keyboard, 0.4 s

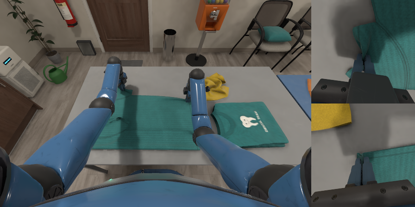R 219 694 499, 0 100 1, 1 1 -100, 7. L -239 693 601, 0 100 0, -51 0 -86, 7. Base. Head 0 56. Camera 1488, 0 83 56, 100 0 0

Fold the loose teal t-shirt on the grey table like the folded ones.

R> r6 s2 i1 L> r8 s2 i1 q1
